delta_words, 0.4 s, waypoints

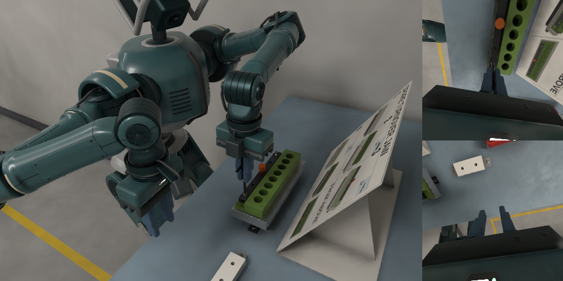R -119 432 395, 0 100 0, -55 0 -84, 30. L 45 450 537, 1 100 2, 80 0 -61, 5. Base. Camera 586, -4 55 83, 100 6 0

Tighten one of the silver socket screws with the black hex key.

R right 0 L right 0 ccw 2 close 5 B500500500
